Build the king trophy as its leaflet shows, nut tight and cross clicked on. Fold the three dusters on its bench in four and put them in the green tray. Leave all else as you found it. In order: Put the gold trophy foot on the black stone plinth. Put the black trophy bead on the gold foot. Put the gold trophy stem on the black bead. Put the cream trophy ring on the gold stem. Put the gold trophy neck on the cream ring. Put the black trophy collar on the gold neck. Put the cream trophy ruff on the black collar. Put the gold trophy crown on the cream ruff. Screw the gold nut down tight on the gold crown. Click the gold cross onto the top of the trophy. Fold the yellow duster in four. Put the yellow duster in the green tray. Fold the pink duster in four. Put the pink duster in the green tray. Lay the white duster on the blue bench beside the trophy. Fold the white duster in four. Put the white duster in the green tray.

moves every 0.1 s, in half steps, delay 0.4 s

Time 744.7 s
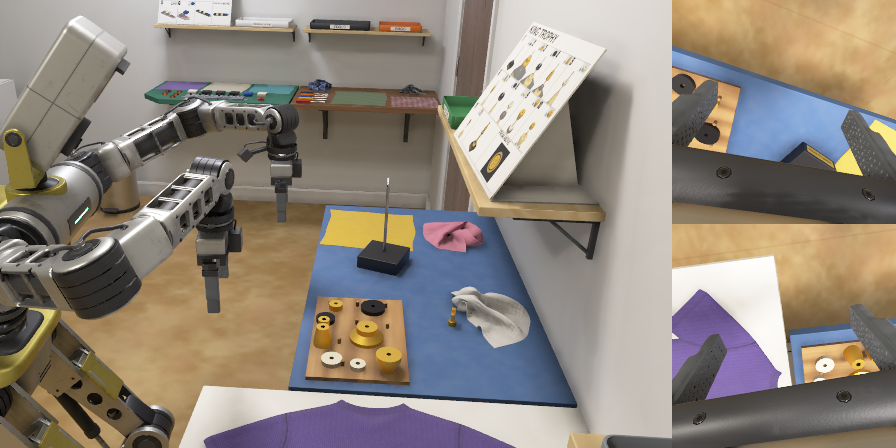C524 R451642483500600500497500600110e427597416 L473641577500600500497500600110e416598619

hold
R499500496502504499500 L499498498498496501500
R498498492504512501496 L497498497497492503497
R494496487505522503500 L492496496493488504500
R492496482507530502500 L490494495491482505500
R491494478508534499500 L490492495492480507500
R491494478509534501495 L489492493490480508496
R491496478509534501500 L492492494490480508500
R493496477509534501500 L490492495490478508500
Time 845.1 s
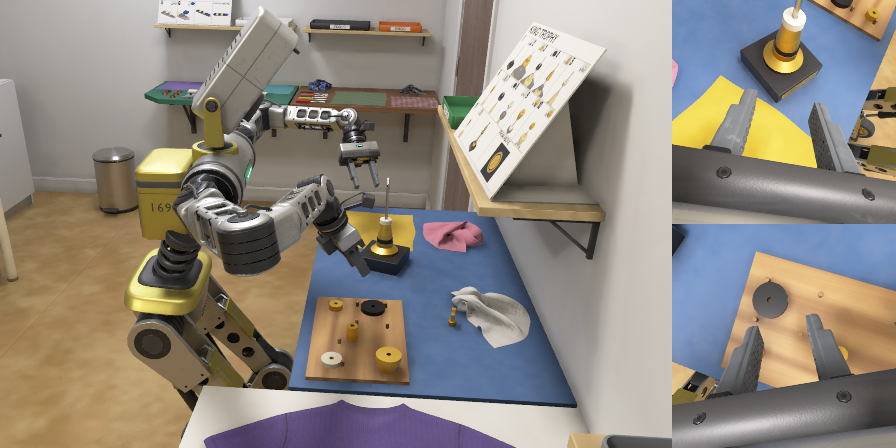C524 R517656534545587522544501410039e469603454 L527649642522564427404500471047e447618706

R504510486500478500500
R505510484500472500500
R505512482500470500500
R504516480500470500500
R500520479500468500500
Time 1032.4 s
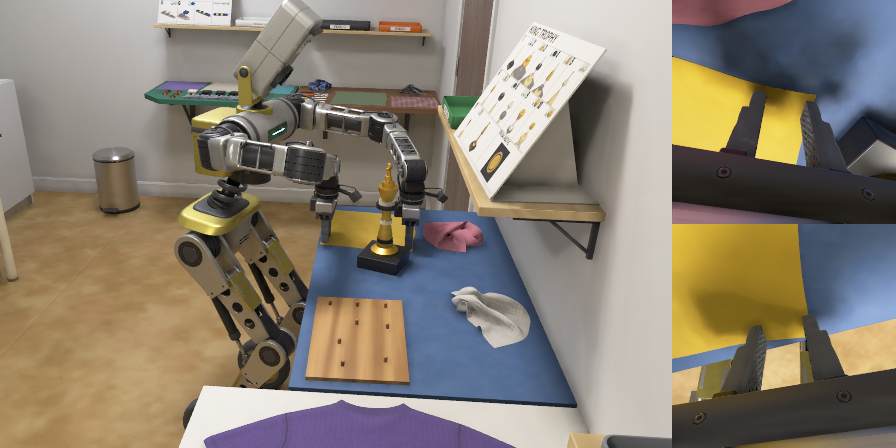C524 R499690640500600500486500401033e487612573 L557690633500600500486500401032e542624702

L500502500
R500502500
R500504500 L500502500
R500506500 L500504500
R500506500500500500497
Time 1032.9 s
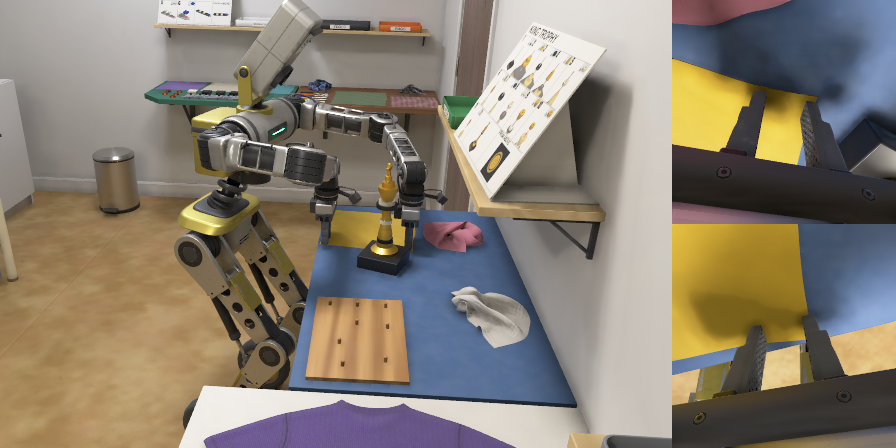C524 R499690640500600500486500401033e487612573 L557690633500600500486500401032e542624702

L500504500
R500504500500500500497 L500506500501500502495
hold
L500506500500500500500
R500506500
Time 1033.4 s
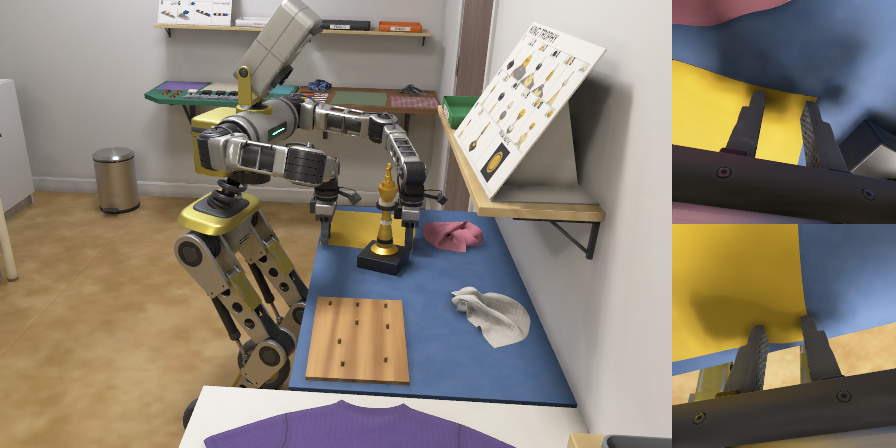C524 R499690640500600500486500401031e487612573 L557690633500600500486500401032e542624702

R500506500500500500495 L500504500500500500496
hold
R499504498501500502496 L500506500500500500495
hold
R500504500500500500496 L500504500500500500497
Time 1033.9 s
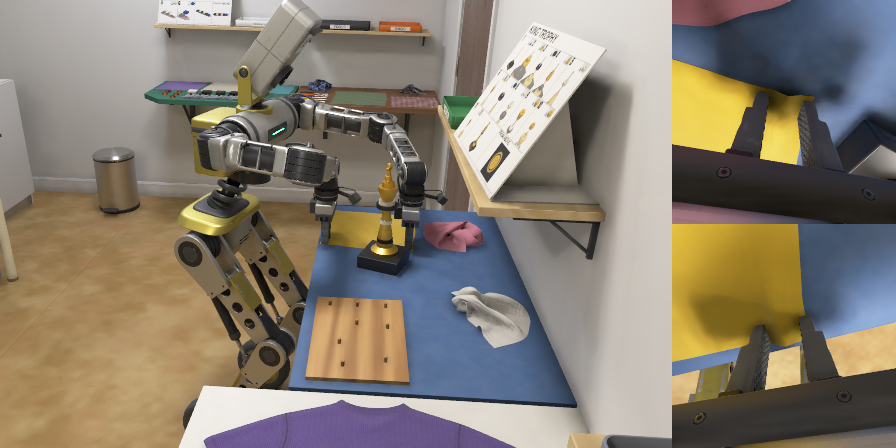C524 R499690640501600500486500401023e487612573 L557690632500600500486500401024e542624702

hold
R500506500498500501496 L501506502501500502495
hold
R499506498500500500497 L500506500500500500497
hold
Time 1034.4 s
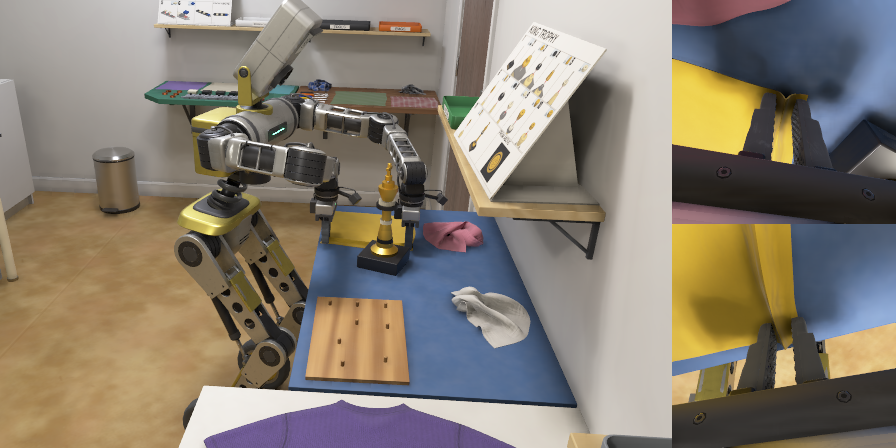C524 R499690640500600500486500401012e487612573 L557690632500600500486500401011e542624702

R499506498501500502497 L500506500500500500497
hold
hold
hold
L500504500500500500497
